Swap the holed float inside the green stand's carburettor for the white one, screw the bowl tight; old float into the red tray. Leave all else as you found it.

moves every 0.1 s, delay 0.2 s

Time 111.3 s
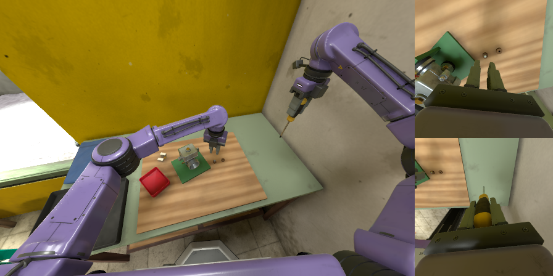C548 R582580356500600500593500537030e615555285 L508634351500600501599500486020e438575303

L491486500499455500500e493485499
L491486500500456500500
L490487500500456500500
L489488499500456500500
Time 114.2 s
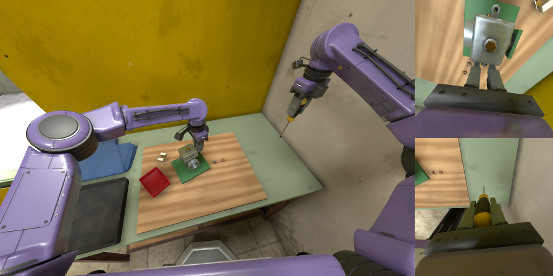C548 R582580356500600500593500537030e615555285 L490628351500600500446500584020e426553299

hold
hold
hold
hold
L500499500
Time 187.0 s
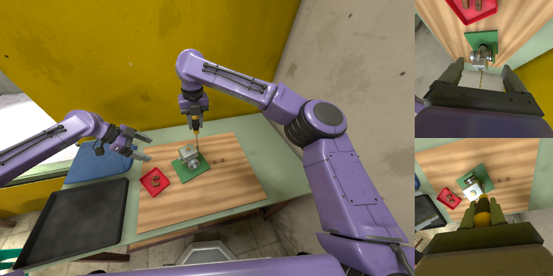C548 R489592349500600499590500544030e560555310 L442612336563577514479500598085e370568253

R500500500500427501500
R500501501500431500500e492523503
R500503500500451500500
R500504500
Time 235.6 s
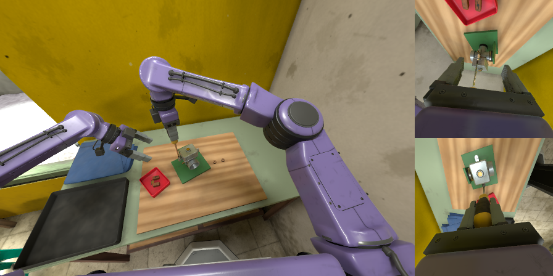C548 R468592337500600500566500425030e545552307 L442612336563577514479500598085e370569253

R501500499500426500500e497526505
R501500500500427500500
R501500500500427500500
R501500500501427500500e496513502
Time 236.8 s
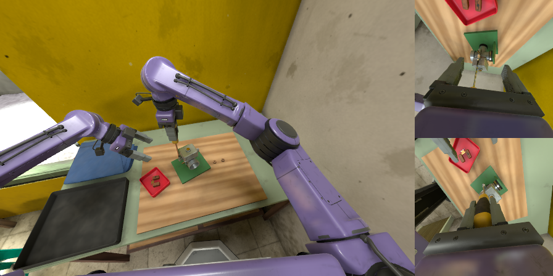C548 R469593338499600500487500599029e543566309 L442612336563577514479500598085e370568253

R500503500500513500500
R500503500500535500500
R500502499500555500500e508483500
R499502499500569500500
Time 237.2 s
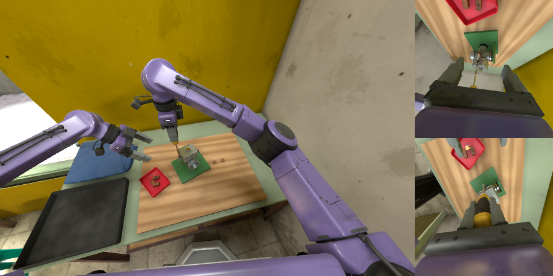C548 R469593338500600500490500600030e543566310 L442612336563577514479500598085e370569254

R499502499500573500500e506478498
R499502500500574500500
R499502500499575500500e504476495
R499502500499575500500
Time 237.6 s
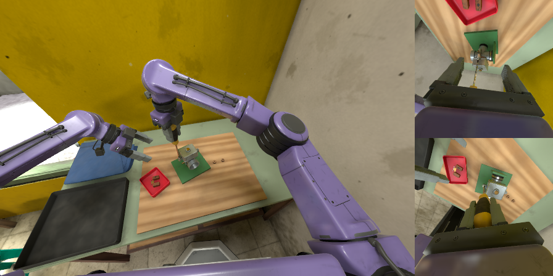C548 R469594337500600500568500573030e545559309 L442612336563577514479500598085e370569254

R499502500499575500500e501477493
R499502500500574500500
R499502500499574500500e498478491
R499502500499574500500
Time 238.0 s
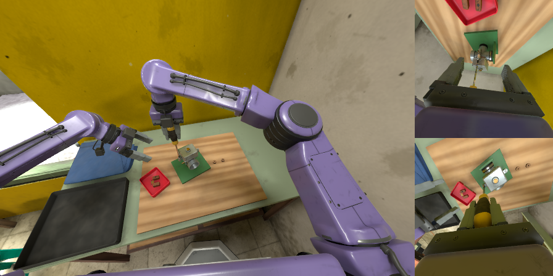C548 R469594337499600500600501492030e546550306 L442612336563577514479500598085e370569254

R499502501499574500500e495479489
R499502501499574500500
R499502501499574500500e493481488
R499502500500574500500
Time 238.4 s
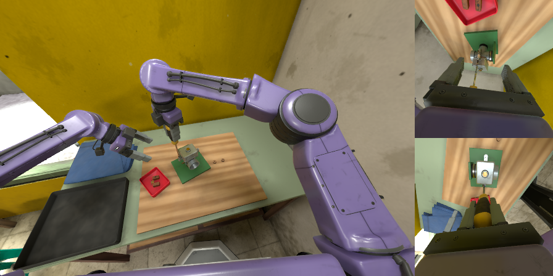C548 R468594338499600500556500417030e545541302 L442612336563577514479500598085e370569253

R499502500500574500500e492482487
R499502500500574500500e492485488
R500502501499574500500
R500502501499574501500e491486487
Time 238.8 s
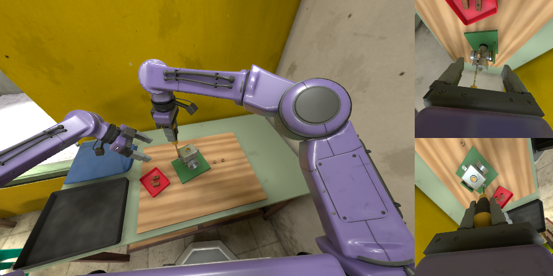C548 R468594338500600501470501405030e542535298 L442612336563577514479500598085e370569254

R500502501500574501500
R500502500500574500500
R500502500500574500500e487486483
R500502500500574500500
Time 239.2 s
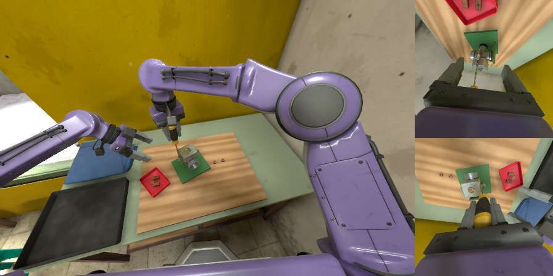C548 R468594338500600500407500464030e538530292 L442612336563577514479500598085e369569254

R501502500500574500500e491491487
R501502500500574500500e494495491
R501502499500574500500e499497496
R500502499500574500500e499498497
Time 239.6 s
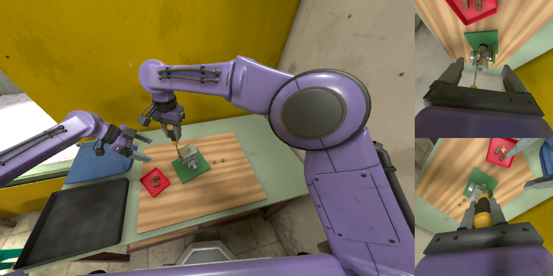C548 R469594338500600500409500541030e535527288 L442612336563577514479500598085e370569254

R500502499500570500500e500498499
R500502499500549500500
R500502500500525500500
R500502500
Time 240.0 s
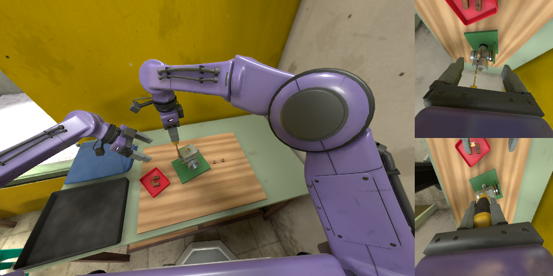C548 R469594338500600500479500598030e534526287 L442612336563577514479500598085e370569254

hold
hold
R500499500501494500500
R500497500501486500500
R500496501500465500500e509506509
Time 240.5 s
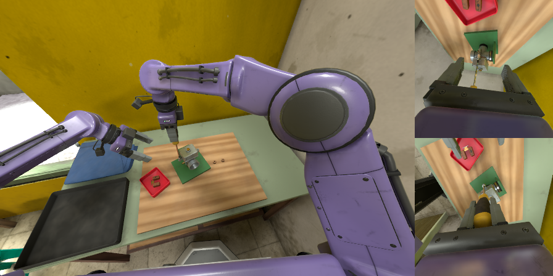C548 R469594338500600500485500599029e534526287 L442612336563577514479500598085e370569254

R500496501500446500500e513510516
R500498501500431500500e515514519
R500499501500427500500
R499500500500427500500
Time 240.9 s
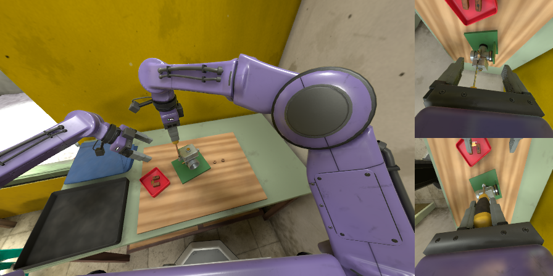C548 R469593338500600500452500588029e537527289 L442612336563577514479500598085e370569253

R498500500500427500500e510517518
R499500500500427500500
R499500500500426500500e510521518
R500500500500426500500
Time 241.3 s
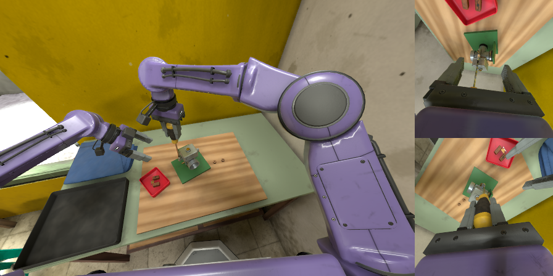C548 R469593338500600500400500507029e542534297 L442612336563577514479500598085e370568253

R499500499500426500500
R499499499500427500500e505521513
R499500498500427500500
R500500499500427500500e504524512
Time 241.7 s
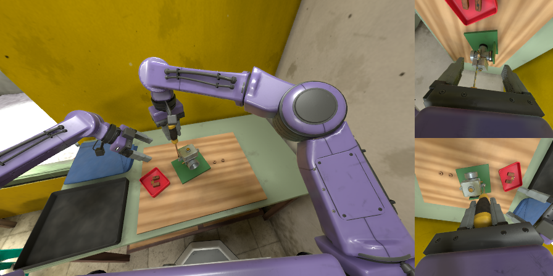C548 R468593338500600500425500434029e544539300 L442612336563577514479500598085e370569253

R501500499501427500500
R501500499501426500500e502524510
R500500498501426500500
R500500498500426500500e498527509
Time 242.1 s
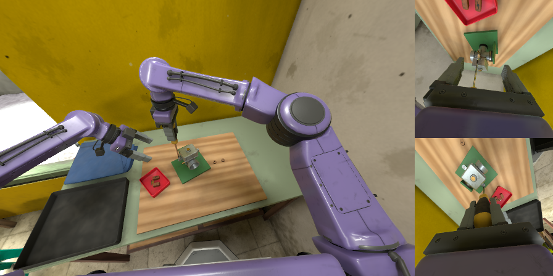C548 R468593338500600500515500401029e545548305 L442612336563577514479500598085e370569253

R501500499500427500500
R501500500500427500500e497526506
R501500500500427500500
R501500499500426500500e493526504
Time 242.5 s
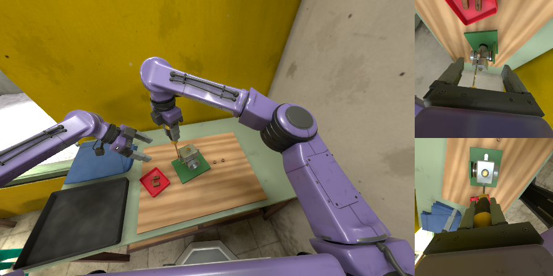C548 R468593337500600500587500451029e545557308 L442612336563577514479500598085e370569253

R501500499501426500500e495519503
R501500500501427500500e499513501
R501500501501427500500e501503500
R501499501500427500500e500501500
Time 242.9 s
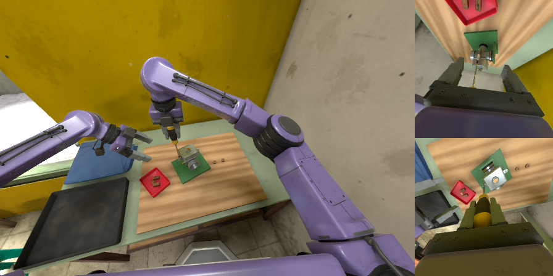C548 R469593337500600500593500538029e544564309 L442612336563577514479500598085e370569253

R501499500500426500500e502499500
R501500500500426500500
R501501501500430500500
R500503501500451500500
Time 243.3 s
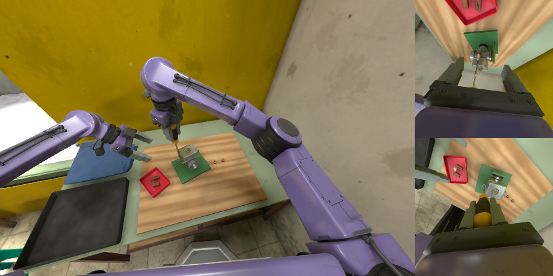C548 R469593337500600500529500596029e544565309 L442612336563577514479500598085e370569253

R500504500
R500504499500499500500
R500503500500514500500
R500502500500535500500e505491500
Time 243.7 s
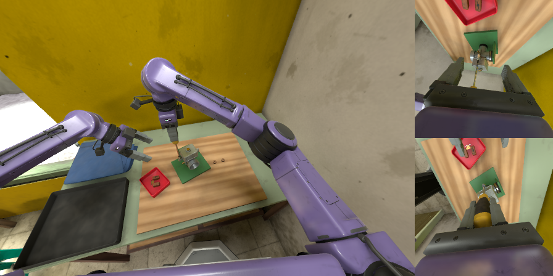C548 R469593338500600500475500597029e543568309 L442612336563577514479500598085e370569253

R500502499500554500500
R500502499500568500500e508479499
R499502499499573500500
R499502500499575500500e505476496
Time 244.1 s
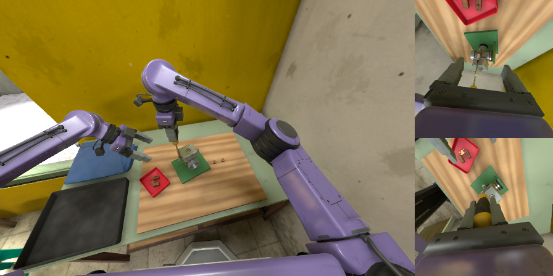C548 R469594337499600501519500598030e545563310 L442612336563577514479500598085e370569254

R499502500499575500500
R499502500499575500500e502477495
R499502500499574500500
R498502500499574500500e499478492
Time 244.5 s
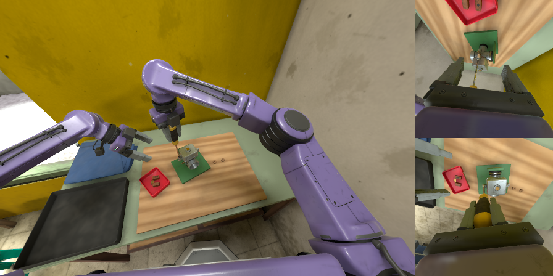C548 R469594337499600500583500556030e546556308 L442612336563577514479500598085e370569254

R498502500499574500500
R498502500499574500500e496479490
R499502500499574500500
R499502500499574500500e495480489
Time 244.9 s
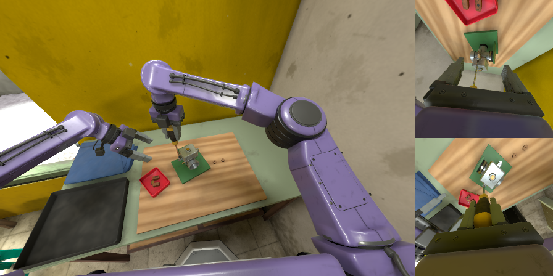C548 R468594337499600500595501470030e546548306 L442612336563577514479500598085e370569254

R499502501500574500500
R499502501500574500500
R499502501499574500500e492481487
R500502501500574500500e493485489
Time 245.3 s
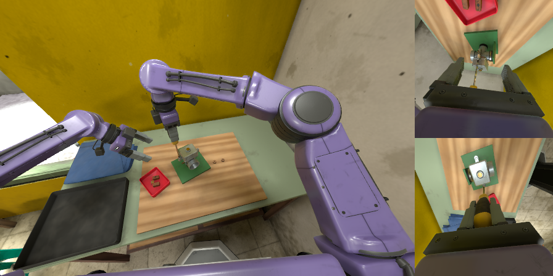C548 R468594338500600500525500403029e543538300 L442612336563577514479500598085e370568254

R500502501500574500500
R500502500500574501500e492486487
R500502500500573501500
R500502500500573500500
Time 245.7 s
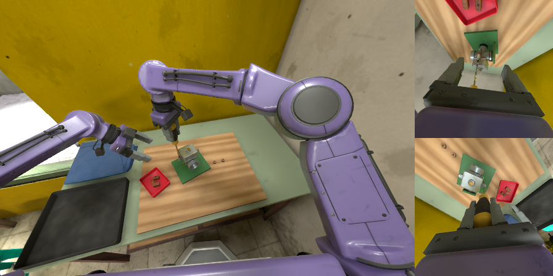C548 R468594338500600500439500420029e541533296 L442612336563577514479500598085e370569254

R500502500500573500500e487486483
R500502500500574500500
R500502500500574500500e489490485
R501502500500574501500e492493489
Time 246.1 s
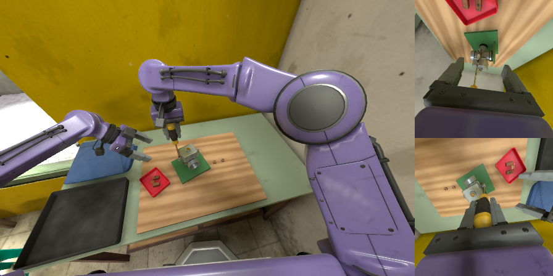C548 R469594338500600500400500497029e536528290 L442612336563577514479500598085e370568254

R501502500500574500500e497496494
R500502499500574500500e499498497
R500502499500570500500e499498498
R500502499500549500500
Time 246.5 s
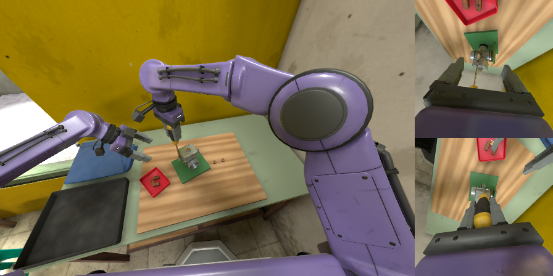C548 R469594338500600500436500577029e534526287 L442612336563577514479500598085e370568254

hold
hold
hold
R500502500500500500500
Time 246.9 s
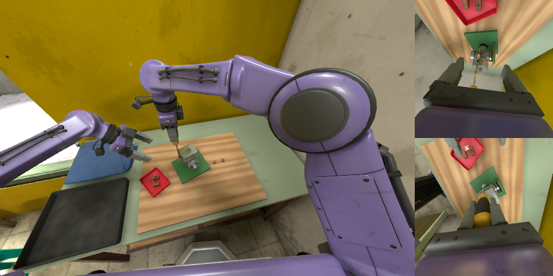C548 R469594338500600500485500599029e534525286 L442612336563577514479500598085e370569254

hold
R500501500500499500500
R500499500500494500500
R500497501500485500500
R500496501500465500500
R500496501501445500500e512508515
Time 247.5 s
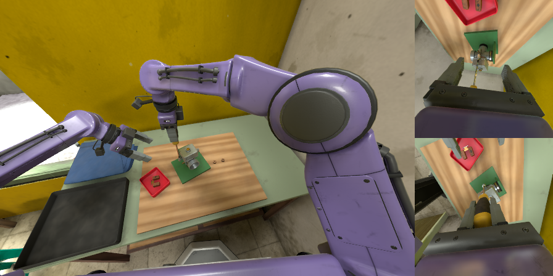C548 R469594338500600500482500598029e534525286 L442612336563577514479500598085e370569253

R500498500501431500500e515511518
R499499500500427500500
R499500500500427500500e512515518
R499500500500427500500
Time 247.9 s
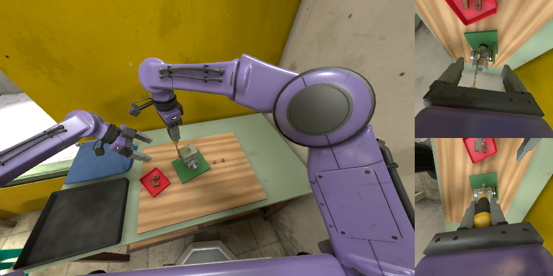C548 R469593338500600500426500567029e539529292 L442612336563577514479500598085e370569253

R499500500500427500500e511519518
R499500500500427500500
R499500500500427500500
R499500500500427500500e507520514
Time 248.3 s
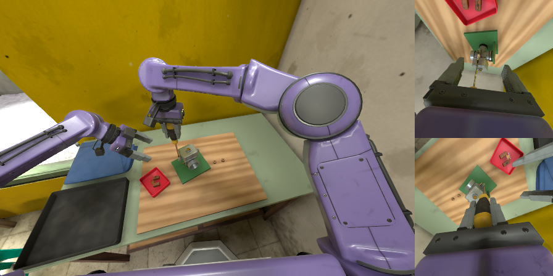C548 R469593338500600500401500484029e542535298 L442612336563577514479500598085e370569253

R499500499500426500500
R500500499500426500500e505523514
R500499499500426500500
R500500499501427500500e504524512
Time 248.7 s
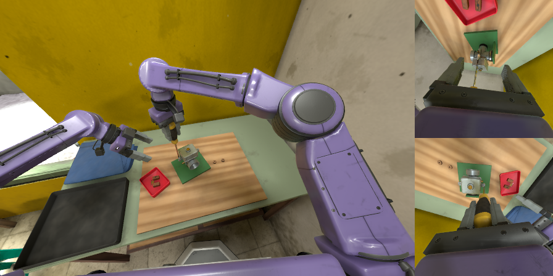C548 R468593338500600500441500419029e544540301 L442612336563577514479500598085e370569253

R500500498501427500500
R500500498501427500500e502525510
R501500499500426500500
R501500499500426500500e497526508
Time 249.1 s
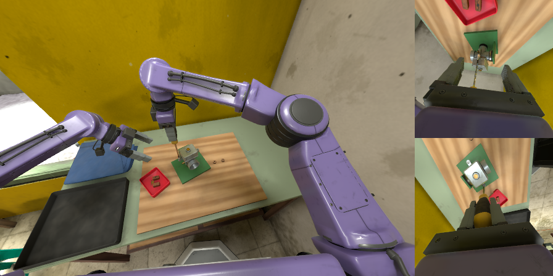C548 R468593337500600500537500407029e546550306 L442612336563577514479500598085e370569253

R501500499500427500500
R501500499500427500500e496526505
R501500499501427500500
R501500500501426500500
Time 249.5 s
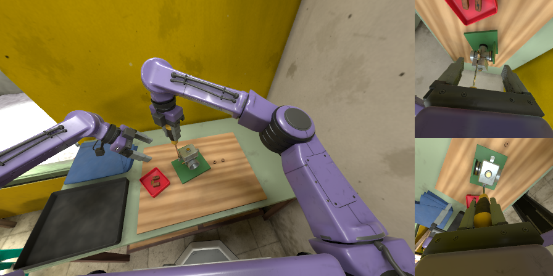C548 R468593337499600500592500461029e545557308 L442612336563577514479500598085e370569253

R501500500501426500500e496514502
R501500500500426500500e497508501
R501499500500427500500e500502500
R501500501500427500500e500501500
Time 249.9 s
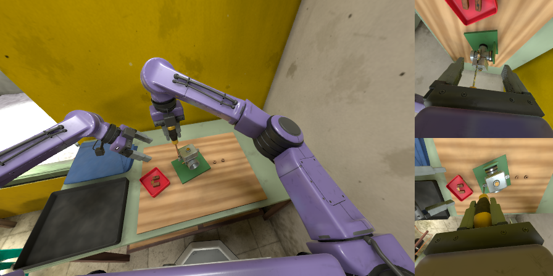C548 R469593337500600500588500548029e544564309 L442612336563577514479500598085e370569253

R501500501500427500500e499503500
R501501501500430500500
R500502500500451500500
R500504500
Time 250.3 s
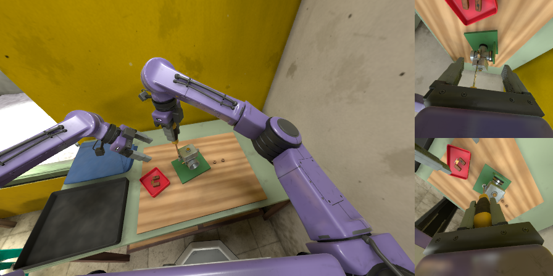C548 R469593338500600500507500600029e543566309 L442612336563577514479500598085e370568253

R500504500500499500500
R500503500501513500500
R500502499500535500500
R500502499500555500500e506484500
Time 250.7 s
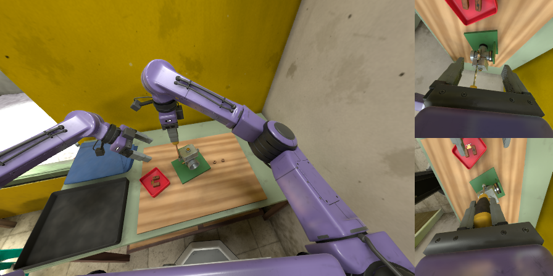C548 R469594338500600500478500598029e543568310 L442612336563577514479500598085e370569253

R500502500499569500500
R499502500499573500500
R499502499500574500500e504475496
R499502499500574500500
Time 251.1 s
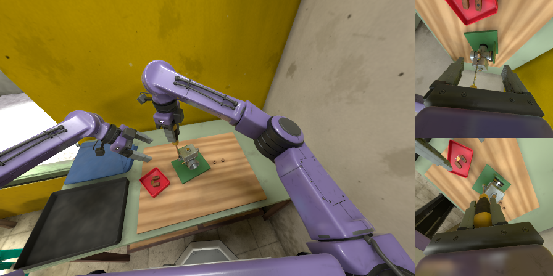C548 R469594337499600500530500595029e545563310 L442612336563577514479500598085e370569254

R499502500499574500500e502477494
R499502500499574500500
R499502500499574500500e498479493
R498502500499574500500
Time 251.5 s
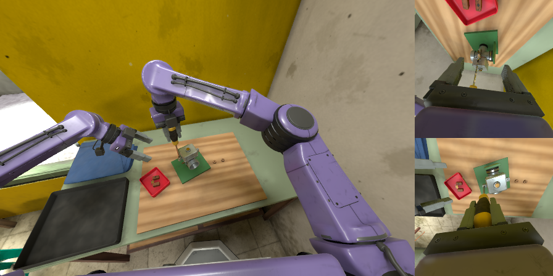C548 R469594337499600500597501525029e546551307 L442612336563577514479500598085e370568254

R499502500499574500500
R499502501499574500500e494477489
R499502500499574500500
R499502501499574500500e492481488
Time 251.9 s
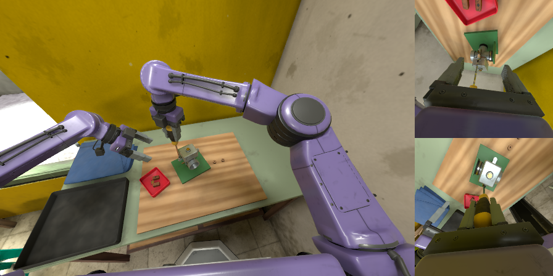C548 R468594337499600500580501440029e545543303 L442612336563577514479500598085e370569254

R499502501500574500500
R499502501500574500500
R499502500500574500500e492485488
R500502501500573500500
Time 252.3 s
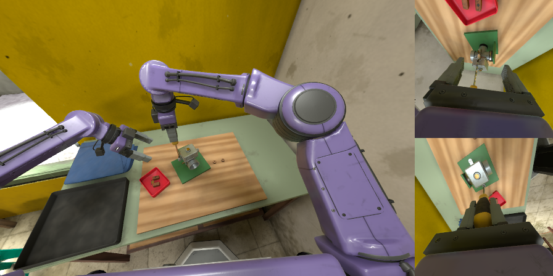C548 R468594338500600500502500400029e542536298 L442612336563577514479500598085e370569254

R500502501500573500500
R500502501500573501500e490486485
R500502500500574500500
R500502500500574500500
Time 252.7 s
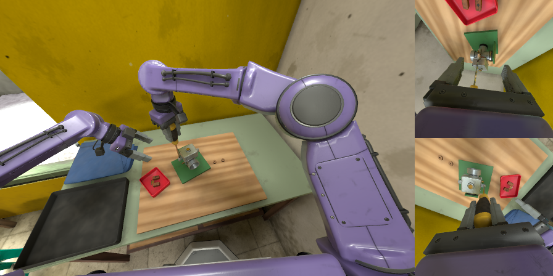C548 R468594338500600500423500436029e539531294 L442612336563577514479500598085e370569253

R500502500500574500500
R501502500500574500500e491490487
R501502499501573500500e496494493
R501502499501573500500e500497497
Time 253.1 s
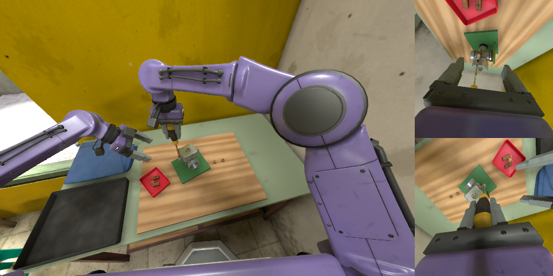C548 R469594338500600500402500520029e534526288 L442612336563577514479500598085e370568253

R501502500500573500500e501499499
R500502500500570500500e500499499
R500502500500549500500
R500502499501525500500
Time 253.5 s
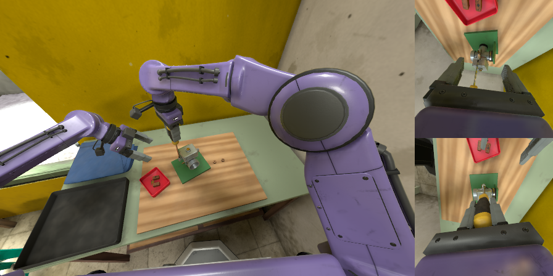C548 R469594338500600500454500589029e534526287 L442612336563577514479500598085e370568254

R500502500
hold
hold
R500499501500494500500
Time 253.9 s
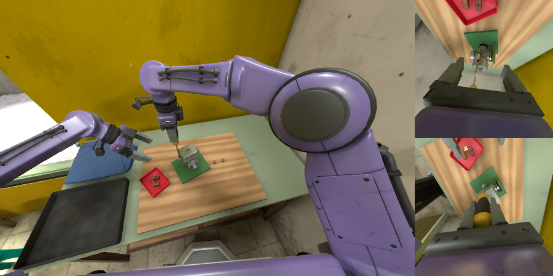C548 R469594338500600500486500599029e534525287 L442612336563577514479500598085e370569254

R500497500500485500500
R500496501500464500500
R500496501501445500500e512509514
R500498500500431500500e514513518
